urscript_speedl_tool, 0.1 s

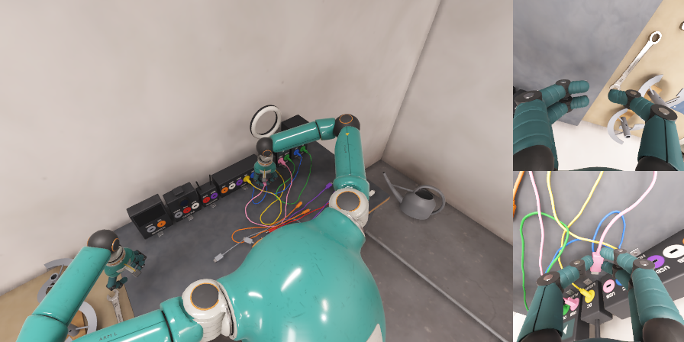R -16 902 799, -5 99 11, -100 -5 2, 8, tips 0 -15 144, 12 10 146, -12 10 147. L -463 848 366, -11 99 6, -52 -1 -85, 24, tips 0 21 130, 12 -20 131, -12 -20 131. Base. Camera 994, -4 72 69, 100 6 0

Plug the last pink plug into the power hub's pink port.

speedl(in_tool([-0.059, -0.059, 0.025, -0.15, 0.07, -1.37]), a=5) # right
rq_move(255) # right
set_thumb([0.000, -0.035, 0.025]) # right
set_index([0.000, 0.025, 0.020]) # right
set_middle([0.000, 0.030, 0.020]) # right
speedl(in_tool([0.000, 0.000, 0.000, 0.00, 0.00, 0.00]), a=5) # left
rq_move(205) # left
set_thumb([0.000, 0.000, 0.000]) # left
set_index([0.000, 0.000, 0.000]) # left
set_middle([0.000, 0.000, 0.000]) # left
set_base([0.000, 0.000, 0.00])
